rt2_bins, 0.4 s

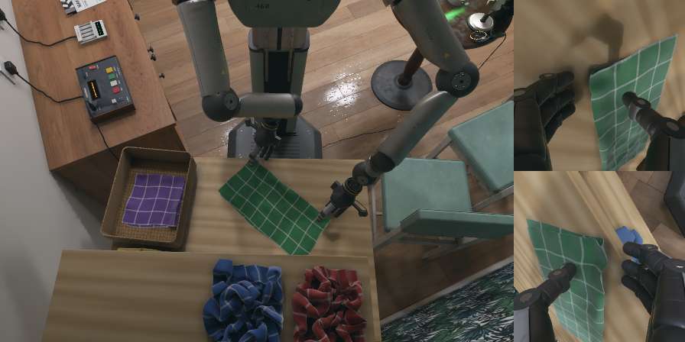R 319 -78 773, 42 -28 -86, -71 49 -51, 55, tips 0 -38 145, 23 36 147, 0 35 146, -23 35 146. L 535 174 774, 32 -38 -87, 55 -67 50, 58, tips 0 38 145, 23 -38 146, 0 -38 146, -23 -38 146. Base. Camera 873 -38 2008, -38 -3 -93, -2 100 -3

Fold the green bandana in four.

0 122 134 139 130 132 130 134 128 128 128 128 128 128 128 116 128 128 129 128 122 134 138 131 132 134 125 128 128 128 128 129 128 128 128 128 128 129 128 128 128 128
